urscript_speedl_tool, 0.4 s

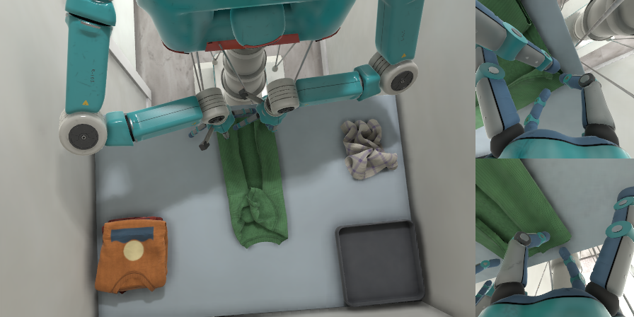R -43 1098 246, 8 100 2, -35 1 94, 25, tips 0 -19 123, 96 0 108, 0 19 123, -96 0 108. L 83 1097 265, -12 99 -1, -36 -4 93, 24, tips 0 19 123, 96 0 109, 0 -19 123, -96 0 108. Base. Camera 1932, 0 99 13, 100 0 0

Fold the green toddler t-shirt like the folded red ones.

speedl(in_tool([0.001, 0.001, 0.019, 0.00, 0.00, 0.00]), a=5) # right
rq_move(203) # right
set_thumb([0.000, 0.000, 0.000]) # right
set_index([0.000, 0.000, 0.000]) # right
set_middle([0.000, 0.000, 0.000]) # right
set_ring([0.000, 0.000, 0.000]) # right
speedl(in_tool([-0.003, 0.001, 0.019, 0.00, 0.00, 0.00]), a=5) # left
rq_move(206) # left
set_thumb([0.000, 0.000, 0.000]) # left
set_index([0.000, 0.000, 0.000]) # left
set_middle([0.000, 0.000, 0.000]) # left
set_ring([0.000, 0.000, 0.000]) # left
set_base([0.000, 0.000, 0.000])
